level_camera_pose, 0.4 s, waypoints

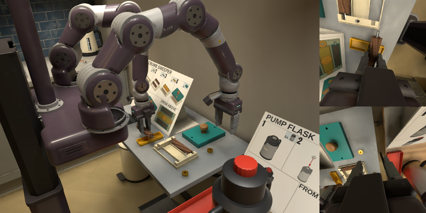R 231 509 792, 1 100 1, 55 0 -84, 64. L -99 597 938, 0 100 1, -83 0 -56, 26. Base. Camera 673, -2 46 89, 100 5 0
R558627448501600501555500416064 L475649484500600501417500444026 B500500500

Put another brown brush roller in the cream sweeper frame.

L500648455500600499419500442017
